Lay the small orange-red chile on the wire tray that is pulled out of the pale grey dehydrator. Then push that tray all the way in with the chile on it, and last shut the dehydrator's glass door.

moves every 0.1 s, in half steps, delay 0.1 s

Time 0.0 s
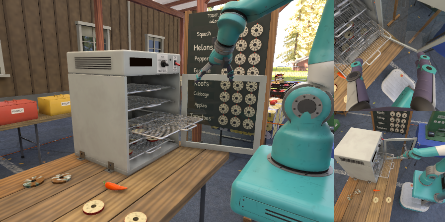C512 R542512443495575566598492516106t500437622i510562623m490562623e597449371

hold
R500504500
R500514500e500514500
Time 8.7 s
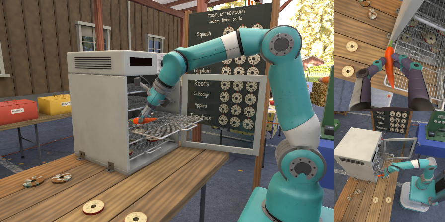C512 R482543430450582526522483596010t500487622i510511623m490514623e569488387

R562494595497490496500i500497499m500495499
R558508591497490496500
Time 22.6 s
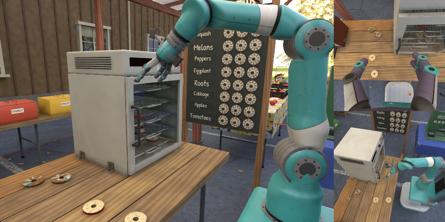C512 R487510412442574535553501585090t500448623i510552623m490551623e582486380

hold
hold
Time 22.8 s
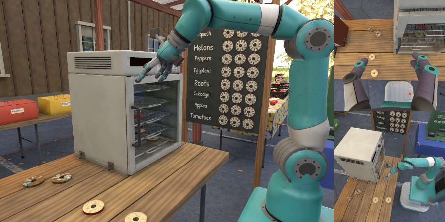C512 R487510412443574535553501585090t500448623i510552623m490551623e582486380

hold
hold
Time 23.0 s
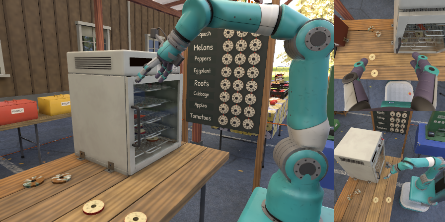C512 R487510412443574535553501585090t500448623i510552623m490551623e582486380

hold
hold
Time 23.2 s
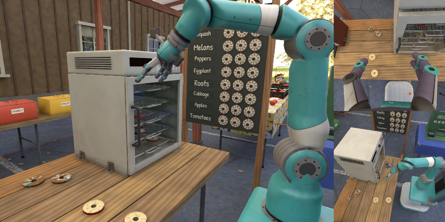C512 R487510412443574535553501585090t500448623i510552623m490551623e581486380

hold
hold
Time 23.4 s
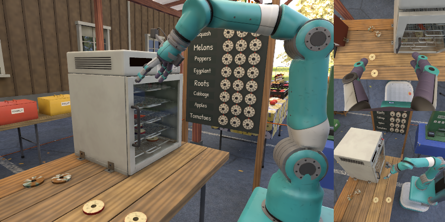C512 R487510412443574535553501585090t500448623i510552623m490551623e581486380

done
